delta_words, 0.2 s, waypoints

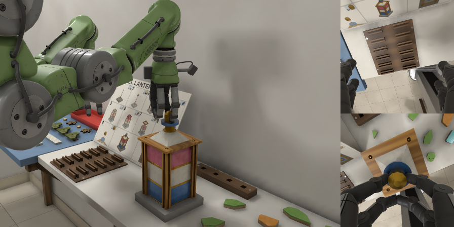R -15 291 895, -1 100 0, 30 0 -95, 20, tips 19 -18 145, 18 19 146, -18 4 140, -18 -5 141. L -276 338 1139, 0 100 0, 46 0 -89, 126, tips 18 74 147, 18 -74 147, -18 -74 147, -18 74 147. Base. Camera 561, 0 30 95, 100 -1 0

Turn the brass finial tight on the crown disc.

R up 2 away 14 cw 47 close 15t500541473i500446457m500463469r500538469 L near 1 tipaway 0 B500500500
